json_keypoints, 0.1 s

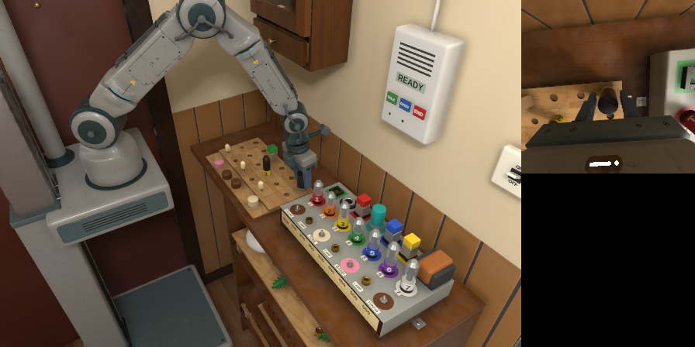R 547 -184 43, 14 0 -99, 1 -100 0, 43. Base. Camera 39 -954 776, 34 72 -61, 88 -46 -5
{"arm": {"points": [530.1, -184.7, 162.0, 546.4, -152.9, 43.2, 547.3, -216.1, 43.2]}, "base": [0.0, 0.0, 0.000]}

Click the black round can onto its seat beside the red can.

{"arm": {"points": [530.1, -184.7, 162.4, 546.5, -172.8, 43.5, 546.8, -196.0, 43.5]}}
